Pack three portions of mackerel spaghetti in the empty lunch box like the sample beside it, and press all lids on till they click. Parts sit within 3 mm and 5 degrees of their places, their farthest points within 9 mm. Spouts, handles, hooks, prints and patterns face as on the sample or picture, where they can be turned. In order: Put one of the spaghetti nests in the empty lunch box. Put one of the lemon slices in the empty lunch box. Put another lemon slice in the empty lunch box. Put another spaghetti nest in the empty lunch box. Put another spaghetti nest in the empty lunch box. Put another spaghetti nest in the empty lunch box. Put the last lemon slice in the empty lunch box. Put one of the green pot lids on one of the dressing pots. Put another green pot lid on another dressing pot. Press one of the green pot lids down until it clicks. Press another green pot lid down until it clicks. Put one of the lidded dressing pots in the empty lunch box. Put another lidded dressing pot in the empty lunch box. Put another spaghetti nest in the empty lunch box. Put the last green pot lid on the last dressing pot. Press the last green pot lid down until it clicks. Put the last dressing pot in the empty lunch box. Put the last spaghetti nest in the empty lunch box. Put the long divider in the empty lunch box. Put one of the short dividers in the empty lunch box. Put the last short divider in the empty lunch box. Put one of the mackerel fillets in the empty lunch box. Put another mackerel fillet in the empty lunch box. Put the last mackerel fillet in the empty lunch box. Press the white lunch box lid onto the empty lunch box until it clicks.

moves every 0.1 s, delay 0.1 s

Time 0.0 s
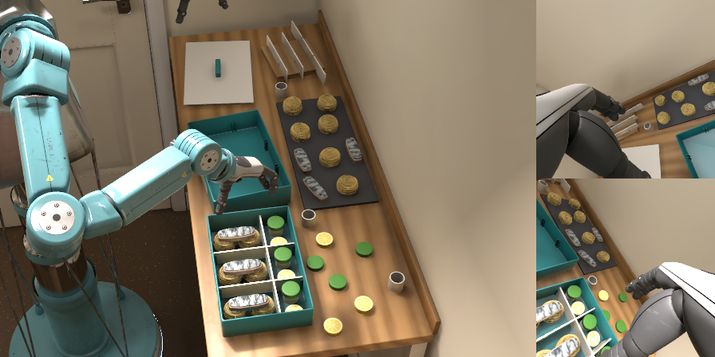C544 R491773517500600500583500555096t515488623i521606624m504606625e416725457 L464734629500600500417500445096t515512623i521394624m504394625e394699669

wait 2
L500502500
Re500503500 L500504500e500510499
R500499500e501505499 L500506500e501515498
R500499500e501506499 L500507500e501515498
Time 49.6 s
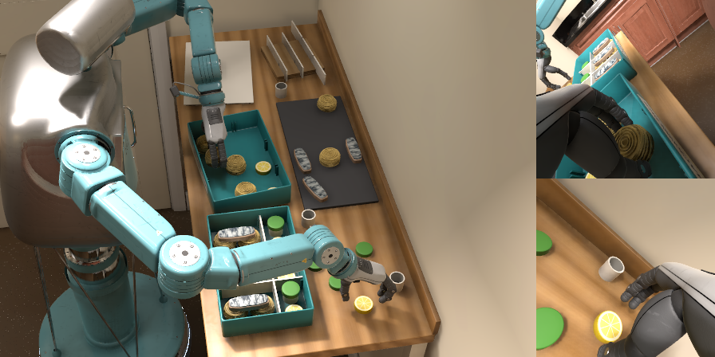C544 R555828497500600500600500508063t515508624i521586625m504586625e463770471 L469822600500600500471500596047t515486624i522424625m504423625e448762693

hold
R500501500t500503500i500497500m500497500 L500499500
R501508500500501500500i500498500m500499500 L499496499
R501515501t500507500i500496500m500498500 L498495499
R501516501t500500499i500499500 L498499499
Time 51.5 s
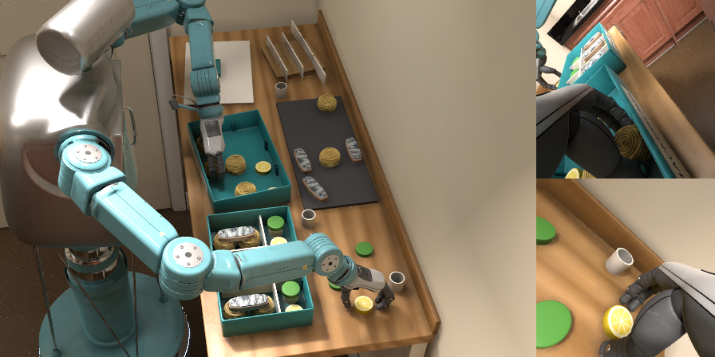C544 R555835497500600500600500507053t515513624i521581625m504580625e464773472 L467831599500600500471500596048t515486624i521424625m504423625e448769692

Rt500504500i500498500m500499500 Lt500501500i500499500m500499500
Rt501508499i500496499m500498499 L500502500t500502500i500498500m500498500
Rt501510498i500495499m500498499 L500501500t500502500i500498500m500497500e501497500
L500498500t500505500i500493500m500493500
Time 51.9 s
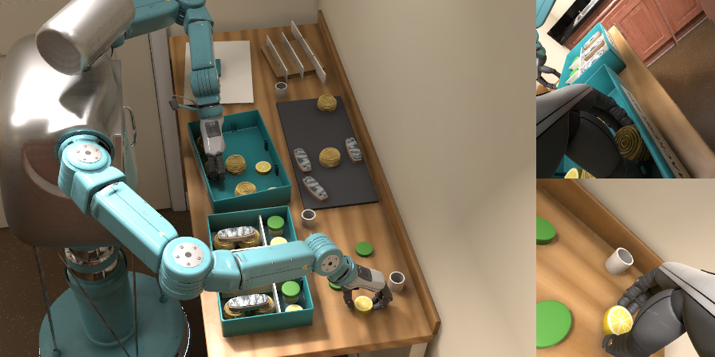C544 R555835497500600500600500507039t515520624i521574625m504574625e464773472 L467832599500600500471500596051t515489624i521422625m504422626e448769692

Rt500509498i500493499m500496499 L501492500t500505500i500493500
Rm500496499 L503486501t500502500
Rt500509499 L506481504500499500500
R500499500i499493499 L510478507500498500500
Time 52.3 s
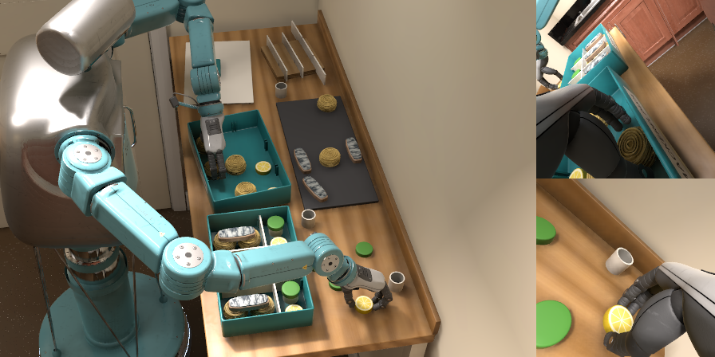C544 R555835497500600500600500507035t515523624i522573625m504573625e464773472 L468829599500600500471500596062t515493624i521416626m504415626e449766692

R499489502500499499500 L515479512500498500500
R498477504500498499500 L521482516500497500500
R495470511500496500500 L527485520500496500500
R491469519500493501500e498485495 L532488524500496500500
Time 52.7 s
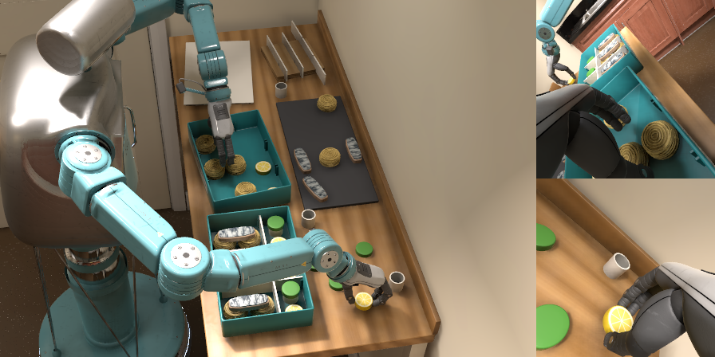C544 R555831498501600500600500508035t515522624i521572625m504572625e463772471 L474820604500600500468500595062t515492624i521415625m504415626e446761695

R486474530500489500500 L536490527500496500500
R481481540500485500500 L537492528500495499500e495496504
R476489550500481500500 L538492528500495499500e497496502
R473494556500479500500 L538492528500495500500
